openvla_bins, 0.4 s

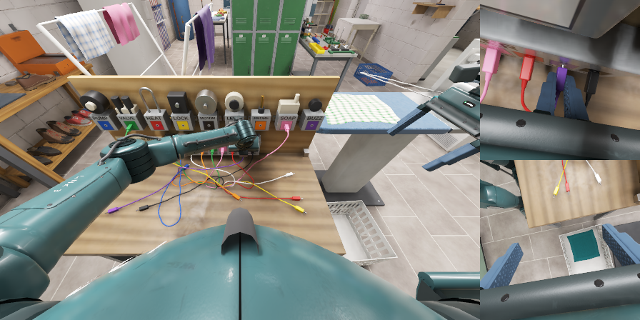R 403 -32 377, -43 61 66, -1 -74 68, 110. L 12 -38 691, -1 22 98, 100 -1 1, 12. Base. Head 0 49. Camera 578, 0 -66 -75

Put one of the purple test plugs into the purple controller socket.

128 128 128 128 128 128 255 128 131 126 125 127 128 0 128 128 128 128 128
